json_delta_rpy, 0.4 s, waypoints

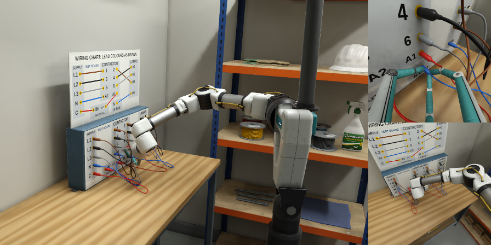R 693 -465 902, 39 -76 -52, -91 -22 -36, 10, tips 0 -23 200, 5 3 198, -5 3 198. Base. Camera 269 1229 1525, 10 -97 -24, -99 -11 5

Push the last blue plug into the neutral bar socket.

{"arm": {"position": {"x": 7.1, "y": -3.3, "z": -0.5}, "rotation": {"roll": 0.0, "pitch": -0.3, "yaw": 0.3}, "grip": 0.18, "thumb": {"thumb_x": 0.0, "thumb_y": 2.8, "thumb_z": -0.6}, "index": {"index_x": -16.9, "index_y": -23.7, "index_z": -12.1}, "middle": {"middle_x": 16.3, "middle_y": -21.4, "middle_z": -11.9}}, "base": {"forward": 0.3, "left": 0.0, "turn_left": 0.0}}
